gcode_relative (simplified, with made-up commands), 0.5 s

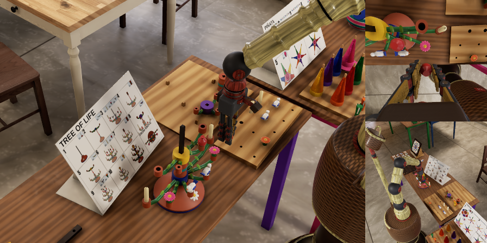R 388 364 248, 0 -2 -100, 17 -98 2, 26. Base. Camera -285 1311 1387, 49 -53 -69, -71 -71 4

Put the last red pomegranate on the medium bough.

G91 G1 X-0.3 Y116.6 Z32.9 A-0.3 B0.2 C-0.5 S18.3
